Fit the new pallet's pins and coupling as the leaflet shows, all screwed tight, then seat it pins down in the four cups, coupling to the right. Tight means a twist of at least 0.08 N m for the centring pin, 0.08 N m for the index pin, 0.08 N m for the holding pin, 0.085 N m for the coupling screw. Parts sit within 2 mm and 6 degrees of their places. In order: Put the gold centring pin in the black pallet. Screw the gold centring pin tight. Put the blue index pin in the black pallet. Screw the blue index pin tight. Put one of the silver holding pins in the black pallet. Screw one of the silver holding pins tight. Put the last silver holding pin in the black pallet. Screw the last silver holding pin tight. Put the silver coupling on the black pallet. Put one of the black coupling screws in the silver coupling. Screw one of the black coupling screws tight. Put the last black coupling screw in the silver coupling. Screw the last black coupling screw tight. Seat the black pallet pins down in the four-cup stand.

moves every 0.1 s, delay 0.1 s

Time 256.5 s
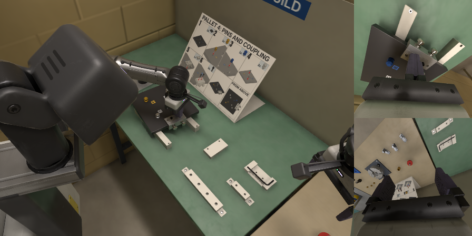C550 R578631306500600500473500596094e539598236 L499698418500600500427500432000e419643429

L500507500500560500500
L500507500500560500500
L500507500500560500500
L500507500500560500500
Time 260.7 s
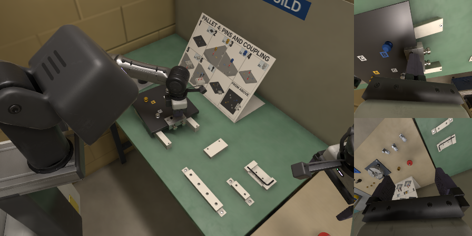C550 R579630307500600500473500596094e539598236 L500698418500600500516500401000e419642429

hold
L499500499500500500538
L499496500
L500484500501501500500
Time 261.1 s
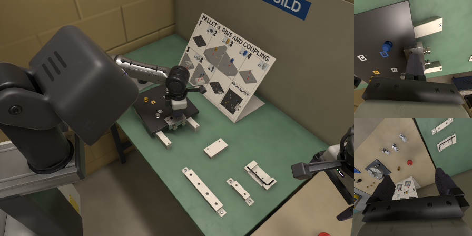C550 R579631306500600500473500596094e539598236 L500697418500600499516499401000e419642430

L500471501
L501470501
L500479500
L499490499
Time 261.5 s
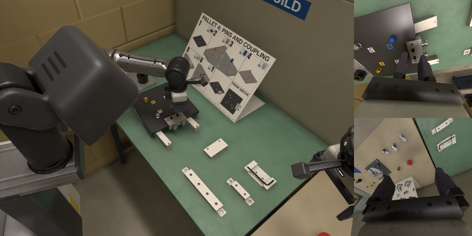C550 R578630306500600500473500596094e539598236 L500686418500600500515500401035e419639430

L500497500
hold
hold
B500501501
B498505509
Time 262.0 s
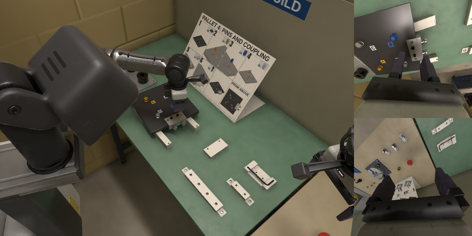C550 R578630306500600500473500596094e539598236 L500685418500600500515500401038e419639430

B495512523
B492521540
B489529554
B489535563
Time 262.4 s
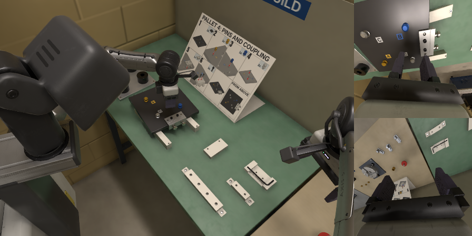C550 R572630325500600500465500594094e537598256 L484685429500600500524500403038e397639435

B490538567
B491538567
B494535562
B497530552
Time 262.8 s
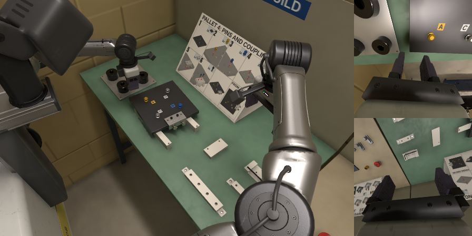C550 R553630363500600500449500586094e533598285 L448685450500600500540500408038e366639441

B499522539
L502501498 B500513523
hold
hold
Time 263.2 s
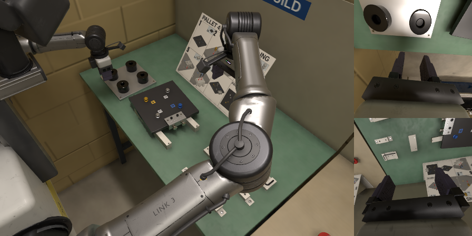C550 R536630389500600500439500579094e527598308 L421685462500600500551500414038e342639442

hold
hold
hold
hold
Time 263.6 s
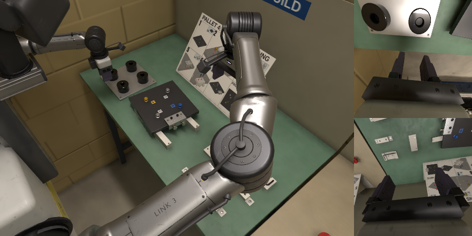C550 R538630387500600500439500579094e527598308 L423685461500600500551500414038e343639442

hold
hold
L501500501
L503501503501498499500
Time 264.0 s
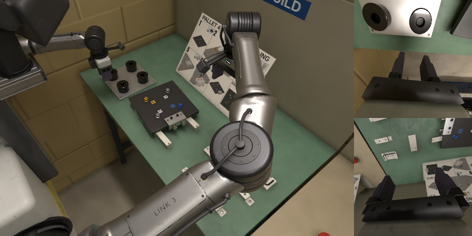C550 R537630388500600500439500579094e527598308 L422685461500600500551500414038e343639442

L507502505503496497500
L510503508504494494500
L514503512505493492500
L518503516506491491500
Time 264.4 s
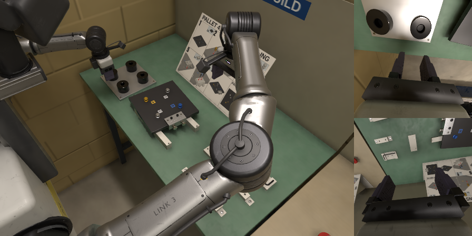C550 R537630388500600500439500579094e527598308 L425686464504600504556501417038e344639442

L522503520508489489500e506501502
L525502522509488486500e506500502
L527499525509487483500e507502502
L530498526509486481500e508503502
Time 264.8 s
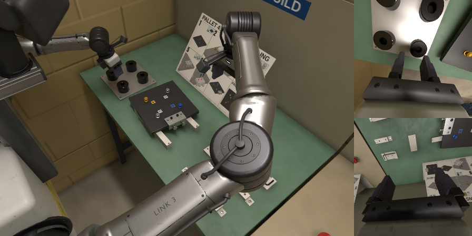C550 R537630388500600500439500579094e527598308 L434687472519597517568500427038e346640443

L533495528509486479500e508503502
L535492528509487477500e509504502
R500500500 L536489527509489475500e510505502
L537485525508491473500e510504502
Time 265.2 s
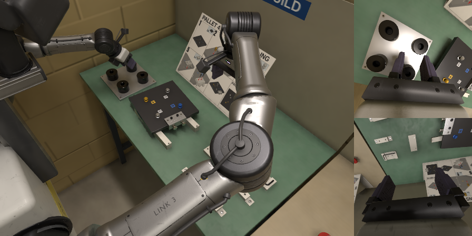C550 R537630388500600500439500579094e527598308 L448685484541584535580486441038e350642444

L537482522507493472500e511504502
L538480518506496471500e512504502
L537478512504500471500e513504502
L537476505503504471500e514503502
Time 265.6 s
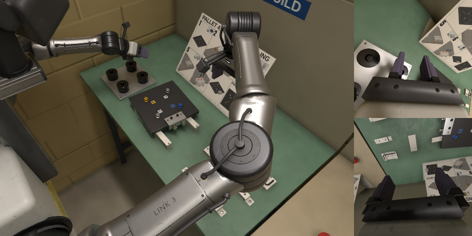C550 R537630388500600500439500579094e527598308 L463678494566558548575460447038e356644445

L535477499501508473500e515503502
L533479491499512475500e515503502
L530481484497516477500e515503502
L527485478496519481500e517503502
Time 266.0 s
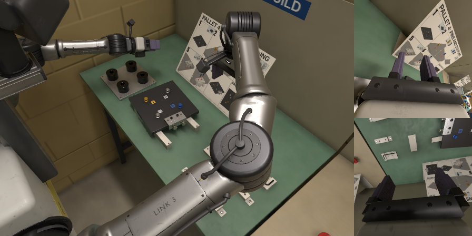C550 R537630388500600500439500579094e527598308 L479668494588526540547436439038e362645447

L524490473494522485500e516502501
L519496468493524490500e516502501
L514501465492526495500e516502501
L509506464491526499500e516501501
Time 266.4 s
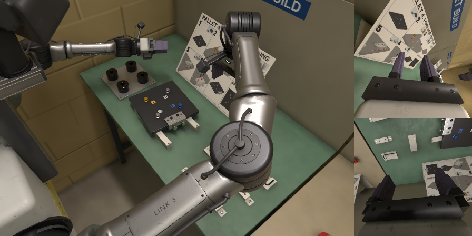C550 R537630388500600500439500579094e527598308 L489664482599506509511424436038e369646447

L505511464491526503500e514500500
L500514465492525506500e516500501
L496517467492525510500e515500500
L492519471492523513500e514499500
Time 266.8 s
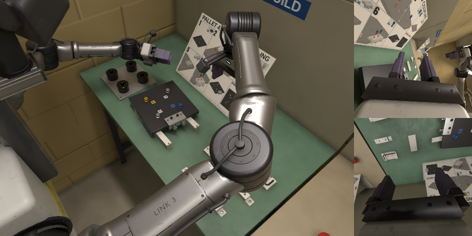C550 R537630388500600500439500579094e527598308 L492669465593509465489415449038e377646448

L489520474493521516500e513499500
L486520478494519517500e512499500
L485519482495517517500e511500499
L485517486496514517500e509499499
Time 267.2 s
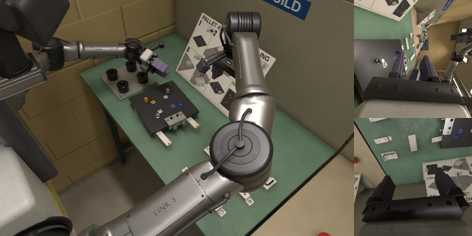C550 R537630388500600500439500579094e527598308 L487678454574524438497408461038e382646447

L485515489497512516500e510499500
L486513492497510515500e509497500
L487511494498508513500e507498500
L489508496499507511500e505500499
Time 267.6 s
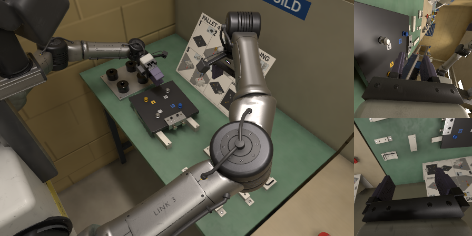C550 R537630388500600500439500579094e527598308 L480684450556535425512407465038e385645447

L492506497499505509500
L495504498500503506500
L497502499
hold
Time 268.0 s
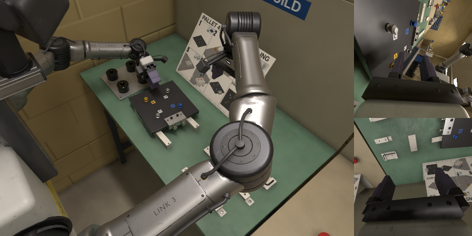C550 R537630388500600500439500579094e527598308 L477687449547541421521409465038e386645447

hold
hold
hold
R501503502501501499500
R502508504502502498500
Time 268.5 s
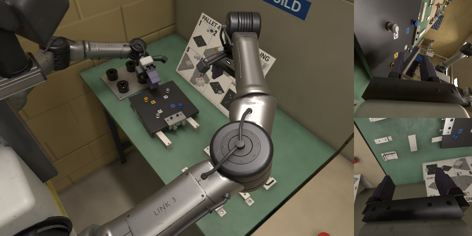C550 R537630388500600500439500579094e527598308 L477687449547541421521409465038e386645447

R504515507503504497500
R507521510504506496500
R508528514506506495500
R508533516508507493500e503512501
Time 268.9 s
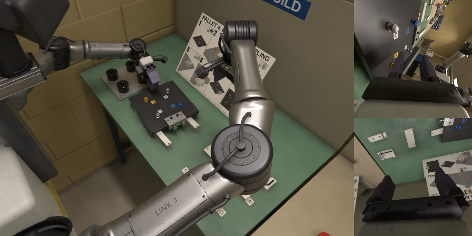C550 R540640392506600507446498584094e528603309 L477687449547541421521409465038e386645447

R508538518510508493500e503513500
R508542519512508493500e504516500
R506546520514507493500e504518501
R503549520515506494500e504520499
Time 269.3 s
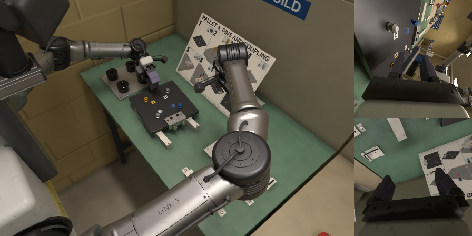C550 R543655399517597519454490588094e529607309 L477687449547541421520409465038e386645447

R498550520517504496500e505525499
R492548521519502498500e504523498
R486543522521500500500e503522499
R483532522523499502500e503519497
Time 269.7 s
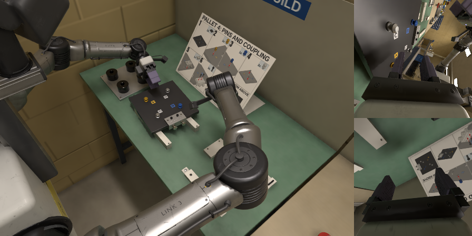C550 R540678410522586546458466584094e531619309 L477687449547541421521409465038e386645447

R483519520524500507500e503513494
R482510516525500512500e505512491
R480505511524498515500e506511488
R477502506522496518500e506507489
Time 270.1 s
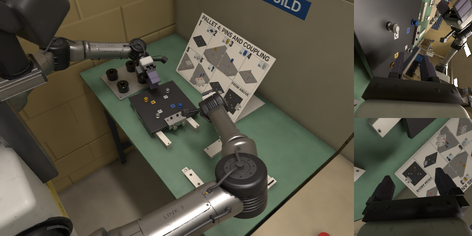C550 R532684417509567574466433566094e533624306 L477686449547541421520409465038e386645447

R474504502519495520500e505510489
R472501498516493520500e504507491
R470501494514492521500
R471500491511491520500e503507492 Le501498500
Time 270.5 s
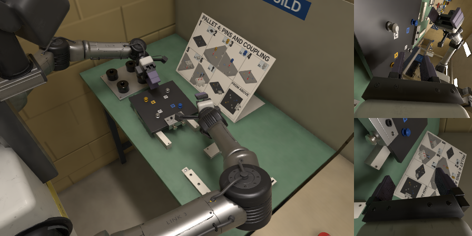C550 R521685417487549586482413546094e534628303 L477687449547541421521409465038e386646447

R472502487508490519500
R472500486506490518500
R477500487505491516500e502506494
R480500487503492514500e502507494
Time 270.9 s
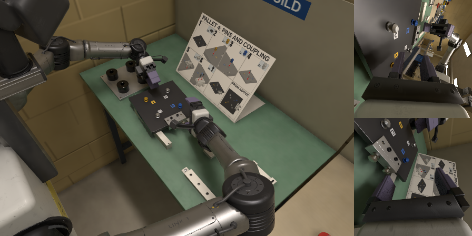C550 R509685411464532588502406535094e535630300 L477687449547541421521409465038e386645447

R484500488502493511500e501503497
R488500491501494508500e500501499
R492500494501496506500
R496500497500498503500
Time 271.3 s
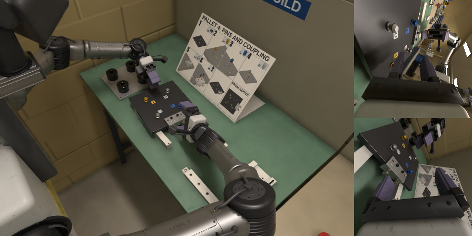C550 R503685406451523584513407534094e536632298 L477687449547541421520409465038e387645447

hold
hold
hold
R500510500503499495460
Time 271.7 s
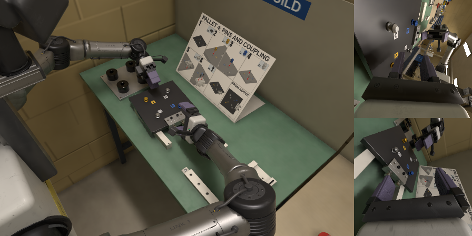C550 R503685406450523584514407534094e536632298 L477687449547541421521409465038e387645447

R500521500507497489460
R499527501508496487460
R499527502508497487500
R498523505506498489500
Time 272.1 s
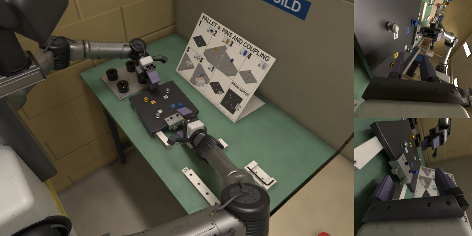C550 R502695406450522584496403523084e534642299 L477687449547541421521409465038e387645447

R496518508504498492467
R493512512503499495500
R491508515
R490505516500500500500
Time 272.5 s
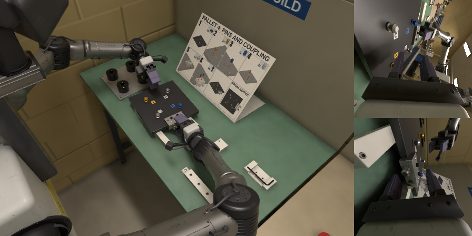C550 R500701410450522584488402519053e532647302 L477687449547541421520409465038e387645447

R490504517
R491505516
R492505514
R495503509
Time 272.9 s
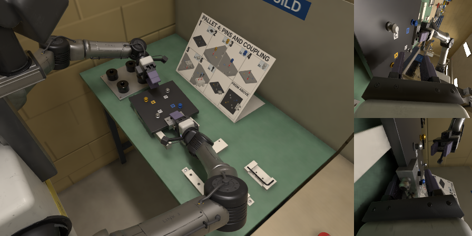C550 R496703417450522584488402519051e527649309 L477687449547541421521409465038e387645447

hold
hold
R501500499500500500460
R500500500500500500460
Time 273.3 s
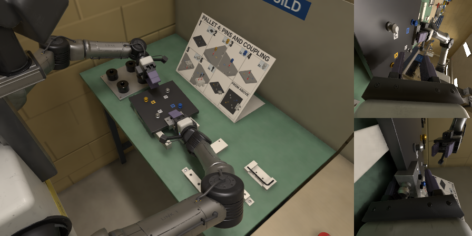C550 R495703419450522584488402519051e526650311 L477687449547541421520409465038e387645447

R500500500500500500460
R500500500500500500460
R500500500500500500461
hold
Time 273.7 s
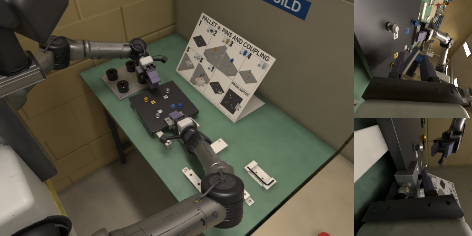C550 R495703419450521584489402518038e526650311 L477687449547541421521409465038e387645447

hold
hold
hold
hold
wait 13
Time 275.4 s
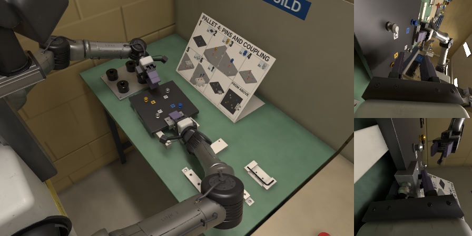C550 R495703419450520584489402517038e526651311 L477687449547541421521409465038e387645447

hold
hold
hold
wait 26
R504501493
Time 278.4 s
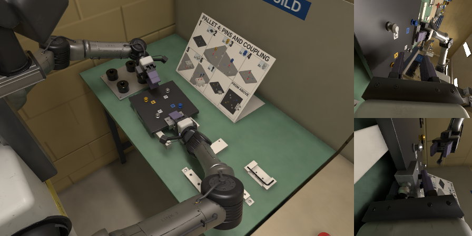C550 R495703419450520584490402517038e526651310 L477687449547541421521409465038e387645447

R507501486
R511501480497500498500
R513501479
R513501480
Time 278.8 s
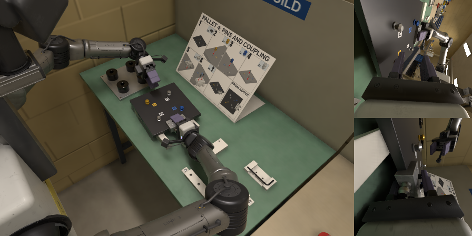C550 R498703413449519584490402516038e529651305 L477687449547541421521409465038e387645447

R511501482497501498500
R511501482
R511501483
R508501488
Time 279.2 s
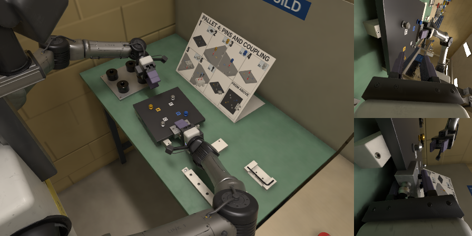C550 R501703407450519585490402516038e532650300 L477687449547541422521409465038e387645447

hold
R502501498
hold
hold
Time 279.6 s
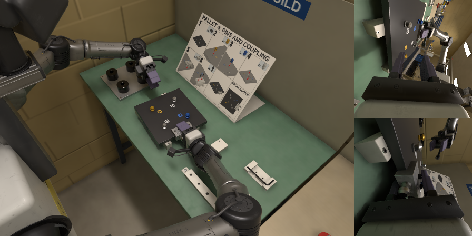C550 R502703405450519585490402516038e533650298 L477687449547541421521409465038e387645447

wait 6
L500511500500500500503
L500523500
L500528499
L501528499
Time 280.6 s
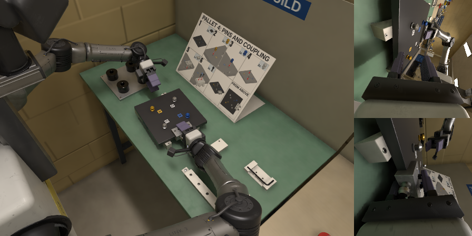C550 R502703405450519585490402516038e533650298 L477693449547541421521409465041e388647447

L502524496
L504519492
L507513488
L508509487
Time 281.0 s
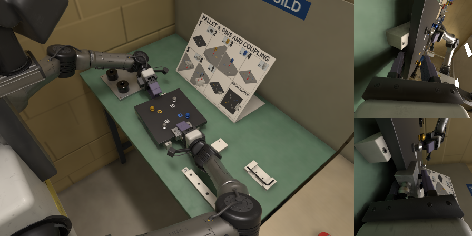C550 R502703405450519585490402516038e533650298 L478703446547541421520409465041e391653444

L508507486
L507507487
L505504492
L502501497
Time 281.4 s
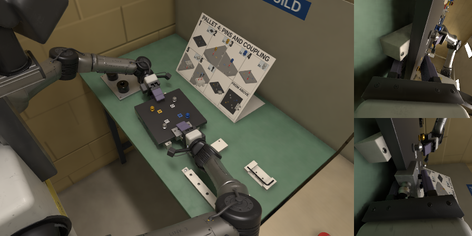C550 R502703405450519585490402516038e533650298 L481705442547541421521409465041e392654444

hold
L500500500500500500460
hold
hold
L501500499
